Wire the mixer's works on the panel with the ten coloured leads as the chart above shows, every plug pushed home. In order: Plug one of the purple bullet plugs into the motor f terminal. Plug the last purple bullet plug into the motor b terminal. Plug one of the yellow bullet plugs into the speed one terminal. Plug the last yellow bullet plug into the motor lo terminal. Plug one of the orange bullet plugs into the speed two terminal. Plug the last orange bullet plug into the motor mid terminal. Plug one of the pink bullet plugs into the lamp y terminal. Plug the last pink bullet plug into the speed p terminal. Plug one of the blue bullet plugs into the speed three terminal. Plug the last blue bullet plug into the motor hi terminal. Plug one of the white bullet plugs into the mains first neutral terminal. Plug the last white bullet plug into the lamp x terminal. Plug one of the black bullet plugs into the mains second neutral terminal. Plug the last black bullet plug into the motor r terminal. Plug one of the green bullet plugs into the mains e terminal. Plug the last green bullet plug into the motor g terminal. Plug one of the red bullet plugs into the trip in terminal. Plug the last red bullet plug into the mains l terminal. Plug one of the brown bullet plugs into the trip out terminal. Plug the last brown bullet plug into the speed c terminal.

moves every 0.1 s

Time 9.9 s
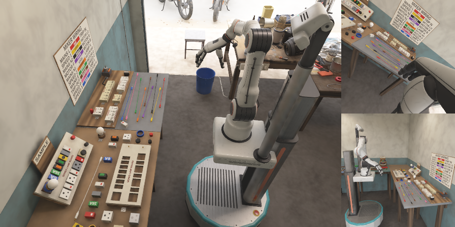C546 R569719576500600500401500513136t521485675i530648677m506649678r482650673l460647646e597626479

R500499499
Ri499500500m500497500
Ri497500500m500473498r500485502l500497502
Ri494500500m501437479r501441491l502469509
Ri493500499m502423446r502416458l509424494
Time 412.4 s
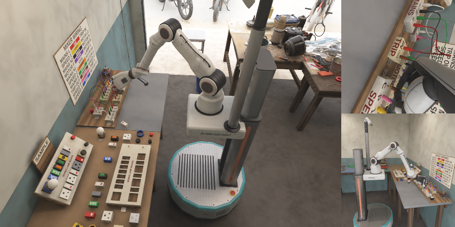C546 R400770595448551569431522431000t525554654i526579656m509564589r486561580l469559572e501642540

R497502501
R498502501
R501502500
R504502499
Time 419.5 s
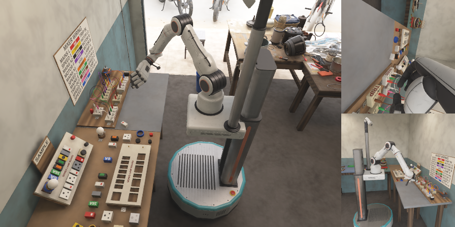C546 R431754572416553487517502401008t524546654i525588657m509561605r486557594l470555584e518641555

hold
hold
hold
hold
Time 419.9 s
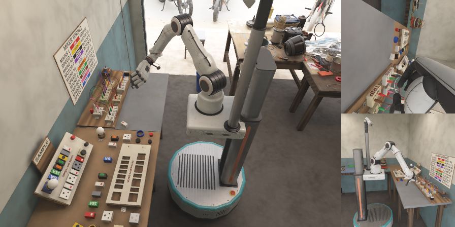C546 R431754572416553487517502401008t524546654i525588657m509561605r486557594l470555584e518641555

done
